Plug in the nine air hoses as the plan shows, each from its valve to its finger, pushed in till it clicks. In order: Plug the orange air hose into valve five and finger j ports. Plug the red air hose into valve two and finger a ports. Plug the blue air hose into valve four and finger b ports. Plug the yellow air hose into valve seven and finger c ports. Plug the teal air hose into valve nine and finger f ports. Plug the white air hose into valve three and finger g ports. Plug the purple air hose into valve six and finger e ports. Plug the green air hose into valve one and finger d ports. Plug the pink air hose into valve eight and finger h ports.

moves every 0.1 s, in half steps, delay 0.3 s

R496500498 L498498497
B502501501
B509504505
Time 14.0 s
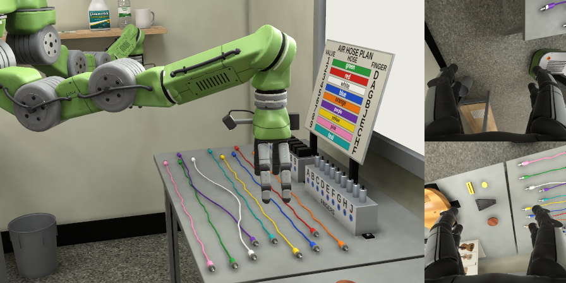C516 R527596501500600500497500600126t518426647i518574647m482574647r482426647e453549519 L421612783500600500503500400126t518574647i518426647m482426647r482574647e397566711

B518509509
R504500502 B527513513
B535517517
B542520521
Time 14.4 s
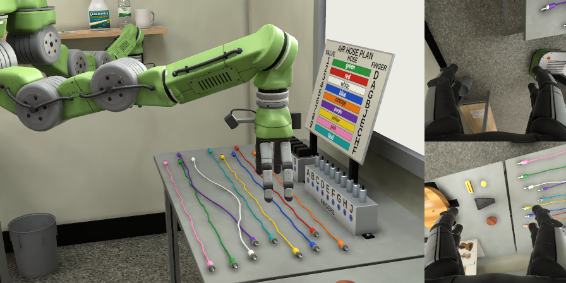C516 R529595503500600500496500600126t518426647i518574647m482574647r482426647e454549520 L420612784500600500504500400126t518574647i518426647m482426647r482574647e398566712

B546523524
B549525525
B550525526
B550525526
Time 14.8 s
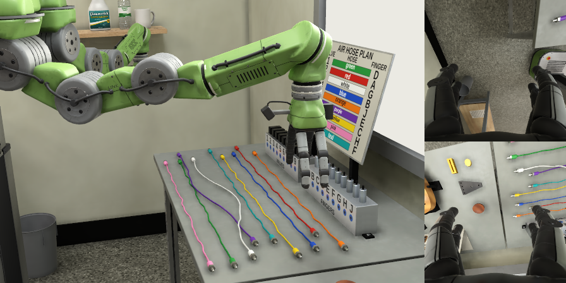C516 R549596521500600500491500600126t518426647i518574647m482574647r482426647e472548532 L426612796500600500509500400126t518574647i518426647m482426647r482574647e406566722

B548524525
B545522522
B540519520
B532516517
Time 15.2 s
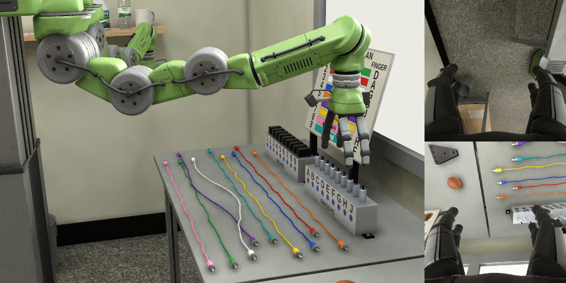C516 R574596548500600500483500599126t518426647i518574647m482574647r482426647e496549552 L430613813500600500517500401126t518574647i518426647m482426647r482574647e416566736

B525512513
B516508508
B507503503
hold
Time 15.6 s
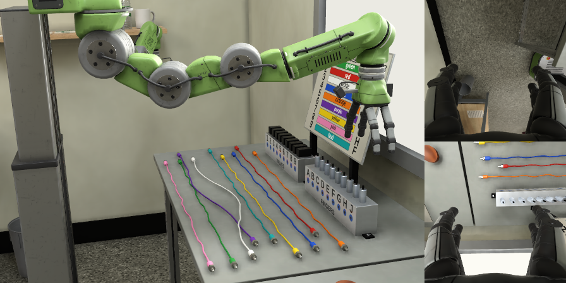C516 R592596569500600500478500598126t518426647i518574647m482574647r482426647e514549570 L433613825500600499522500403126t518574647i518426647m482426647r482574647e423566749

hold
hold
hold
hold
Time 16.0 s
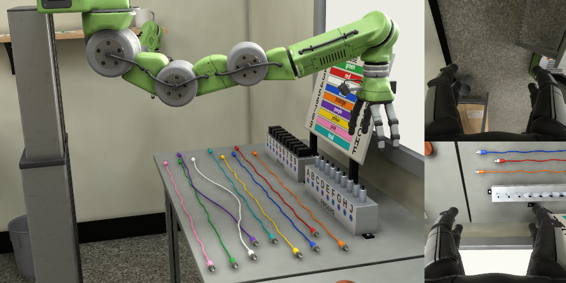C516 R594596572500600500477500597126t518426647i518574647m482574647r482426647e518549574 L433612827500600500523500403126t518574647i518426647m482426647r482574647e425566752

hold
hold
hold
R495498496
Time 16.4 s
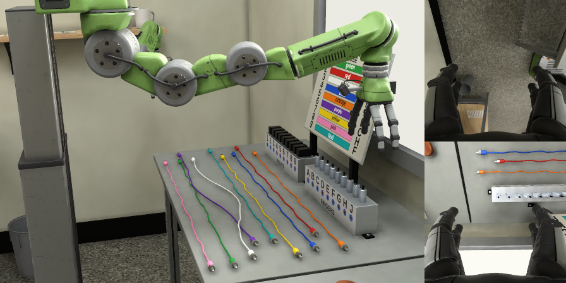C516 R594596572500600500477500597126t518426647i518574647m482574647r482426647e519549574 L434613827500600500523500403126t518574647i518426647m482426647r482574647e425566752

R496492498e503492501 L498490497e503492501
R499480498e503478501 L501478497e503478501
R499464498e503464501 L501462497e503462501
R496452498e503454501 L498450497e503454501
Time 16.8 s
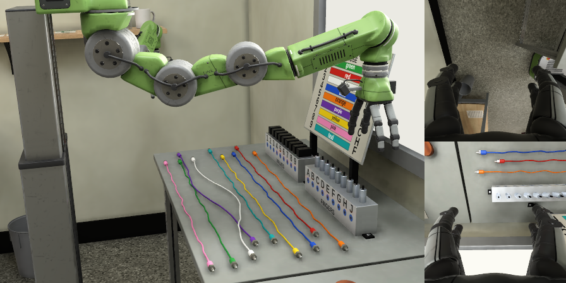C516 R594595572500600500477500597126t518426647i518574647m482574647r482426647e518549574 L433612827500600500523500403126t518574647i518426647m482426647r482574647e425566752

R495442496e503446501 L497442495e501450502
R495444496e503446501 L497442495e501450502
R496452498e503452501 L499452496e503452501
R497460499e503456501 L499456498e503454501
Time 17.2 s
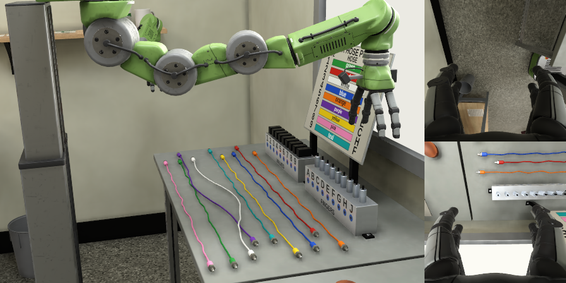C516 R594587572500600500477500597126t518426647i518574647m482574647r482426647e519542574 L434604827500600500523500403126t518574647i518426647m482426647r482574647e425559752

R499460498e503458501 L501458497e503456501
R498456497e503456501 L498454497e503456501
R498456497e503456501 L498454497e503456501
R496460498e501460502 L498456497e503458501
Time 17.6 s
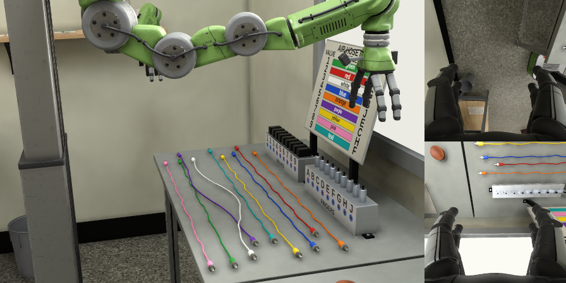C516 R594577572500600500477500597126t518426647i518574647m482574647r482426647e519531574 L434594827500600500523500403126t518574647i518426647m482426647r482574647e425549752

R495466496e501466502 L499464496e503462501
R496478498e501474502 L499476496e502472499
hold
L498498497
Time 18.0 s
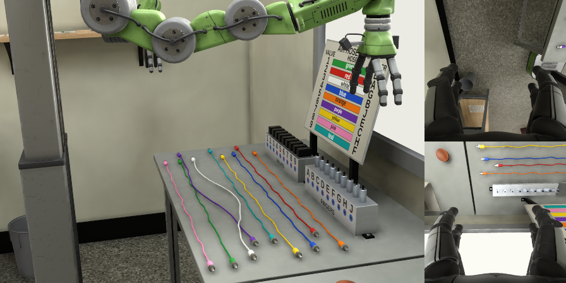C516 R594568572500600500477500597126t518426647i518574647m482574647r482426647e519522574 L434585827500600500523500403126t518574647i518426647m482426647r482574647e425540752

R498498497
hold
hold
R494498495500504500500t500504500i500496500m500496500r500504500 L503496491500504500500t500495500i500505500m500505500r500495500
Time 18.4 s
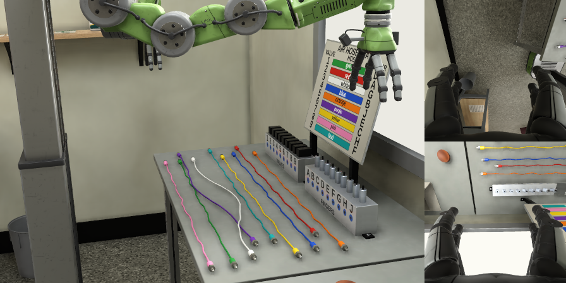C516 R594567573500600500477500597126t518426647i518574647m482574647r482426647e518519574 L434583827500600500523500403126t518574647i518426647m482426647r482574647e425537752

R494498495500510500500t500510500i500490500m500490500r500510500 L510496483500510500500t500490500i500510500m500510500r500490500
R493498493500518500500t500512500i500488500m500488500r500512500 L524498471500518500500t500488500i500512500m500512500r500488500
R490500492500522500500t500510500i500489500m500489500r500511500 L537498462500522500500t500490500i500511500m500511500r500489500
R488500489500526500500t500507500i500489500m500489500r500511500 L549498452500526500500t500493500i500511500m500511500r500489500
